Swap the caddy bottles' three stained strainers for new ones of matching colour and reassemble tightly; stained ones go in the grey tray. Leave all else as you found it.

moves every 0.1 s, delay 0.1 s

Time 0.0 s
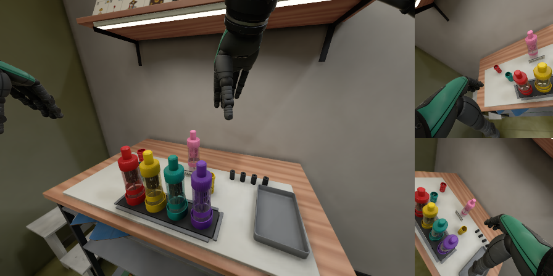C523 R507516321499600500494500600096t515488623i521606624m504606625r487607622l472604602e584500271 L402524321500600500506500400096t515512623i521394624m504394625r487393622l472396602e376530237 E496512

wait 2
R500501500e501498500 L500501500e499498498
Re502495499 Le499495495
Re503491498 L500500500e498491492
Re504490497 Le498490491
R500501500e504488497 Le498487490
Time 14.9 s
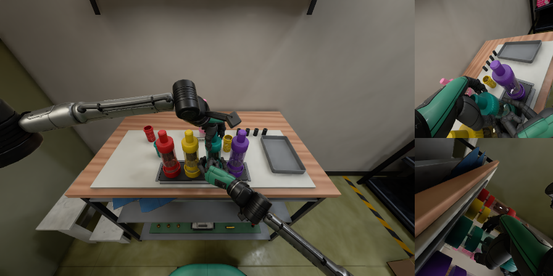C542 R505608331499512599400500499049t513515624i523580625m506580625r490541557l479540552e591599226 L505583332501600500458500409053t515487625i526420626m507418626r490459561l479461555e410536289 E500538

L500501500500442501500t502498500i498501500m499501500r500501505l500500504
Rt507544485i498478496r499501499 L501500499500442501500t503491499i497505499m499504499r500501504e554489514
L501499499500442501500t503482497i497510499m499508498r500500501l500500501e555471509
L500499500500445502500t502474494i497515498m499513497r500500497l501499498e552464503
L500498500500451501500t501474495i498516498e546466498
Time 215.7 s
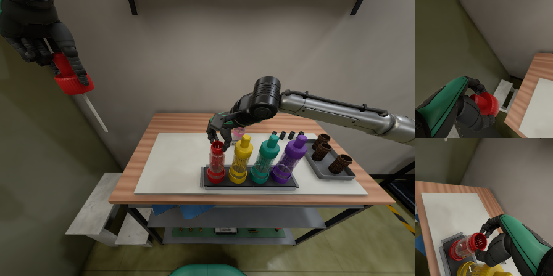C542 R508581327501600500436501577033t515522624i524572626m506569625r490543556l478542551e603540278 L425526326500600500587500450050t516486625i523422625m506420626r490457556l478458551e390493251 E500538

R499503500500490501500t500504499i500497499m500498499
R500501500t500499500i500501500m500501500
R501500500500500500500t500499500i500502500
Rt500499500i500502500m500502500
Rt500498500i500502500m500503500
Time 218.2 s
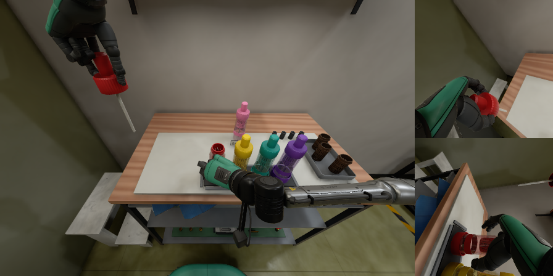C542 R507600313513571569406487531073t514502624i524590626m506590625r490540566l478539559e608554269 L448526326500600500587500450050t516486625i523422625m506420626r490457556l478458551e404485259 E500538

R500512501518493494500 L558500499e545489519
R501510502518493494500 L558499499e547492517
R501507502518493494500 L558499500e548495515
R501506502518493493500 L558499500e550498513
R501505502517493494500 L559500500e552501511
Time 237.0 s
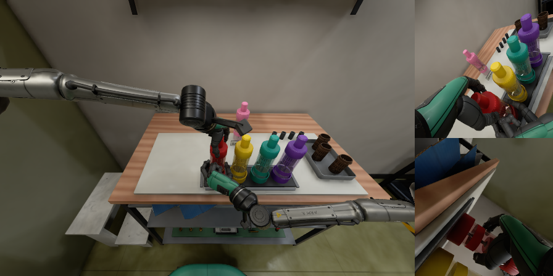C542 R508607326503511599400501503049t516515624i523579626m506578626r490543557l478541551e606562267 L508583327501600500450500413048t529486624i523422626m505424625r490457555l478459551e414515287 E500538

Rt500499500i500501500m500502500r500499500 Lt499501500i500498500m500498500
Rt500499500i500502500r500500499 Lt497501500i500498500m500498500
Rt500498500i500502500m500502500r500501500 Lt498502500i500498500m500497500
Rt500492500i500508500m500508499r500500502l500499501 Lt493508500i500492500m501491500r500502504l500501501
Rt500488500i500512500m500512499r500496505l501498505 Lt489510500i500489500m501488500l501502505
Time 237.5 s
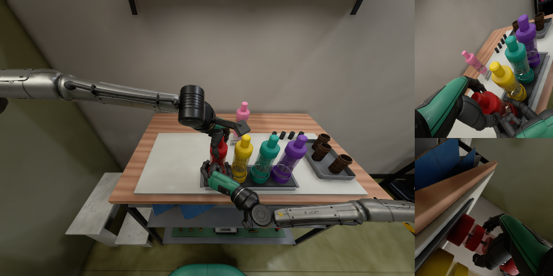C542 R508607325501512599400501500055t515511624i523582626m506581626r490543557l478541551e607562267 L508584326500600500448500415054t529489624i523418626m505421625r490457555l478459551e413515287 E500538

Rt500492500i500508500m501508499r500497505l500499504 Lt489507500i501492500m501492500r500502507l500501504
Rt500497500i501502500r500499502l500499503 Lt492502500i501498500m501497500r500500504l500501503
R500500494r500500502l500500502 L500494500t496499500i501502500r500500504l500500502
R500500485i500499499r500500502 L499485499e499490496
R499499473t500501500l501500502 L498473499t499499500l501500502
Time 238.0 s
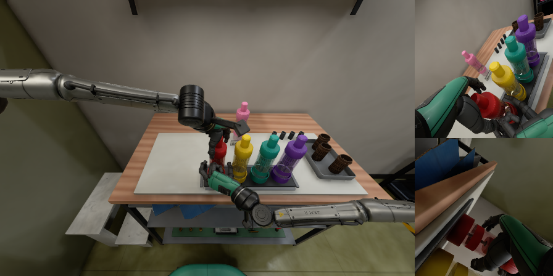C542 R508607325500512599400501500074t515502624i524591626m507591625r490540562l478539556e608561266 L508583326500600500448500415072t516497624i524410626m506411625r490459563l478460556e413515287 E500538

R497498463r500500502 L498463498r500500502
R492496458r500500502l500500502 L498455498l500500502
R485494458r500500502l500500502e491514501 L497452498r500501501e497481490
R481492462e486516506 L498454499r500501501l500500501
R481492469e485516506 L499460500
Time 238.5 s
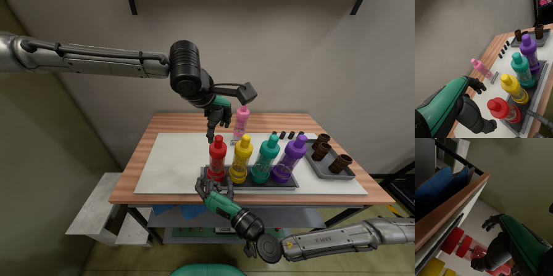C542 R503605304500512599400500500073t515503624i523591625m507591625r490540565l478539559e606568264 L507561326501600500448501415070t516496624i524411626m506411625r490459565l478460559e411505282 E500538

R486494478 L500470499
R490495486 L500479500
R495498492 L500490500
L500495500
hold
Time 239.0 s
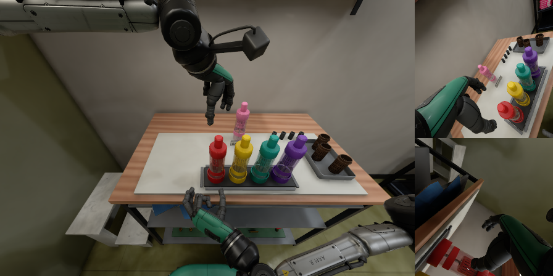C542 R498603296500512599400501500073t515503624i523591625m507591625r490540566l478539559e602572265 L507550326500600500448500415070t516496624i524411626m506411625r490460566l478460559e411502280 E500538

R500499500
hold
hold
R500500500
hold
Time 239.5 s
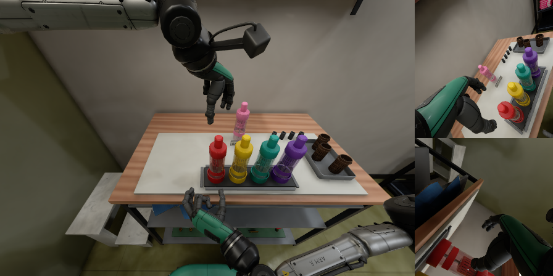C542 R498603295500512599400500500073t515503624i523591625m507591625r490540566l478539559e602572265 L507549326500600500448500415070t516496624i524411626m506411625r490460566l478460559e411502280 E500538

hold
hold
hold
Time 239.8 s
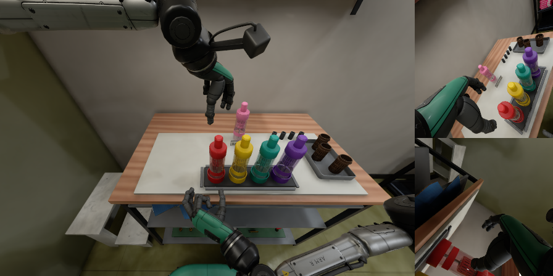C542 R498603295500512599400500500073t515503624i523591625m507591625r490540566l478539559e602572265 L507549326500600500448500415070t516496624i524411626m506411625r490460566l478460559e411502280 E500538

hold
L500500500
done
